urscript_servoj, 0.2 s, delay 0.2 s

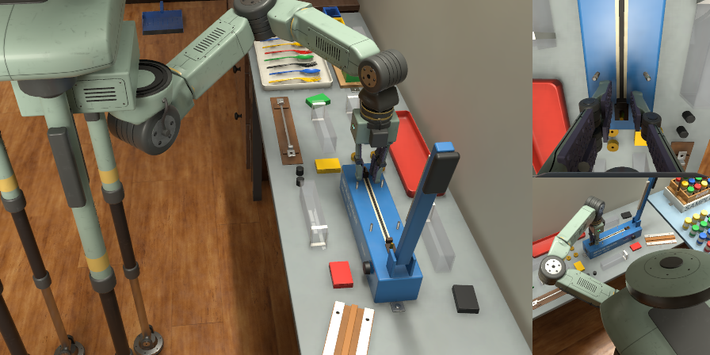R joints -47 108 83 107 71 91 -151, 685 -73 92, 0 0 -100, -100 1 0, 22. Torso joints 585. Base. Camera 354 -1019 921, 9 75 -66, 99 -11 1
servoj([-0.8239, 1.8869, 1.4457, 1.8733, 1.2351, 1.5917, -2.6341])
rq_move(209)
set_torso([0.585])
set_base([0.000, 0.000, 0.0000])

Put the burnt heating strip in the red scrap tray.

servoj([-0.8254, 1.8857, 1.4463, 1.8759, 1.2371, 1.5896, -2.6350])
rq_move(255)
set_base([0.000, 0.000, 0.0001])
